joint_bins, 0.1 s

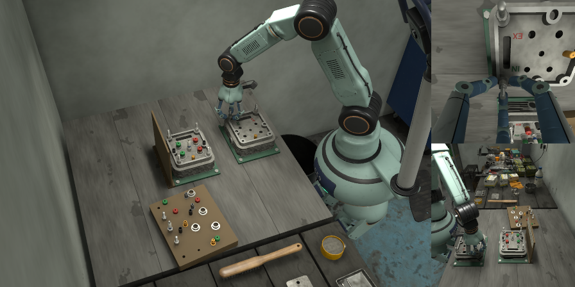R joints 43 18 115 10 41 -110, 298 -296 95, -1 0 -100, 50 87 0, 25, tips 0 -20 147, 18 10 147, -18 10 146. Torso joints 238. Base. Camera 791 885 1287, -24 -64 -73, -94 34 1

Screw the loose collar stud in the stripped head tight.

128 129 127 129 130 101 26 128 128 128 128 128 128 128 128 128 128 128 128 128
